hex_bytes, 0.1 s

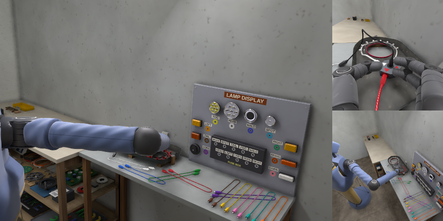R -121 736 1800, -49 33 81, 84 -7 53, 23, tips 0 -24 159, 15 23 160, -15 22 160. Base. Camera 832, 1 28 96, 100 -4 0

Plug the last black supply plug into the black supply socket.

8107BC79E8E477E7A0D91800800800800800800800800800800800800
